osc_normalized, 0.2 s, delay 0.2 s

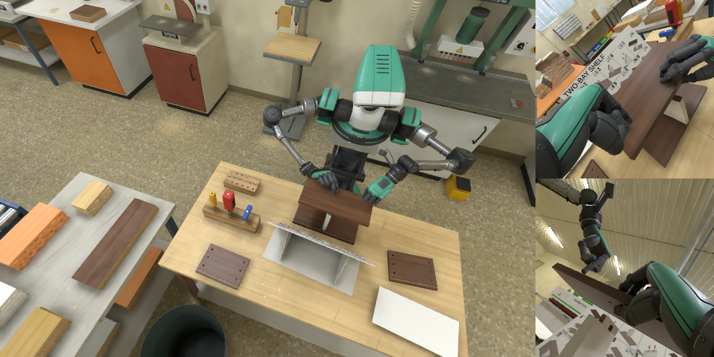R 550 -49 212, 76 63 -15, 3 21 98, 9, tips 15 27 125, 23 52 124, 4 50 122, -10 45 58, -22 42 51. L 558 78 238, 7 -18 -98, -83 54 -16, 0, tips 21 -44 80, 17 -46 124, 6 -43 74, -10 -41 66, -22 -39 60. Base. Camera 1307 -121 1209, -57 -19 -80, -34 94 3

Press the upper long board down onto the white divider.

[-0.003, 0.003, 0.002, 0.004, -0.003, 0.002, 1.00, 0.000, 0.000, 0.000, 0.000, 0.000, 0.000, 0.000, 0.000, 0.000, 0.000, 0.000, 0.000, 0.000, 0.000, 0.000, 0.004, 0.001, -0.003, 0.000, 0.000, 0.000, 1.00, 0.000, 0.000, 0.000, 0.000, 0.000, 0.000, 0.000, 0.000, 0.000, 0.000, 0.000, 0.000, 0.000, 0.000, 0.000, 0.000, 0.000, 0.000]
